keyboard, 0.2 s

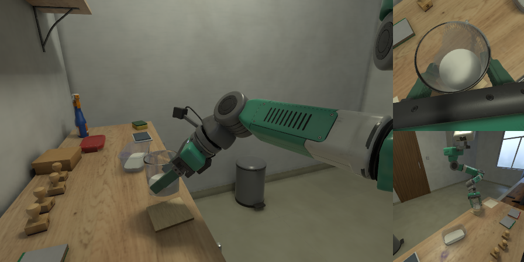R -86 243 434, -74 66 10, 14 0 99, 75. Base. Camera 334, -1 29 96, 100 3 0

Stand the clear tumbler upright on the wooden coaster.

> d6 f20 s10 x10
